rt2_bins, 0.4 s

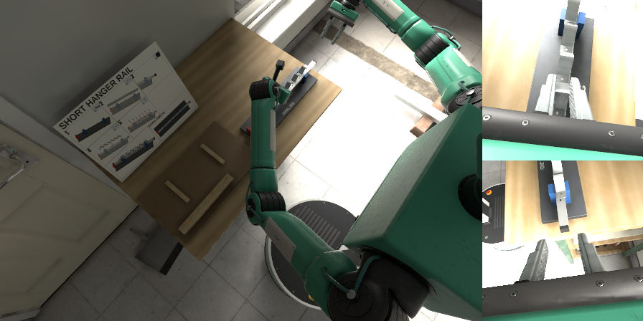R 561 -552 129, 0 71 -70, 100 0 0, 40. L 567 -268 90, -1 -69 -72, -100 1 0, 18. Base. Camera 297 324 1006, 22 -27 -94, -77 -63 0

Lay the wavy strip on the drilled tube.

0 128 128 128 128 128 128 161 125 128 120 128 128 128 255 128 128 128
